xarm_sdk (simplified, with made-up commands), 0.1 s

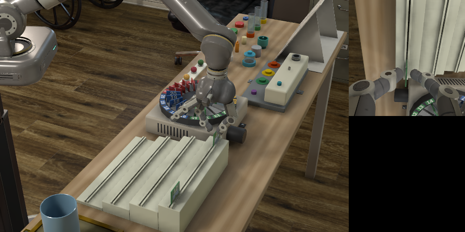R 700 -132 173, 0 0 -100, -93 37 0, 12, tips 0 -19 176, 30 124 157, 0 16 178, -30 125 157. Base. Camera 678 -1537 1104, -6 84 -54, 100 7 0
arm.set_servo_cartesian([700.5, -132.0, 172.9, 179.8, 0.0, -111.7])
arm.set_gripper_position(67)
arm.move_thumb(0.0, -19.0, 175.5)
arm.move_index(30.3, 124.4, 156.9)
arm.move_middle(0.0, 16.4, 178.0)
arm.move_ring(-30.3, 124.9, 156.8)
base.move(0.0, 0.0, 0.0)

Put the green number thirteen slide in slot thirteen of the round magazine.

arm.set_servo_cartesian([700.3, -131.6, 173.1, 179.9, 0.0, -111.6])
arm.set_gripper_position(69)
arm.move_thumb(0.0, -19.1, 175.5)
arm.move_index(30.3, 123.9, 157.5)
arm.move_middle(0.0, 16.2, 178.0)
arm.move_ring(-30.3, 124.3, 157.3)
base.move(-0.1, 0.0, 0.0)
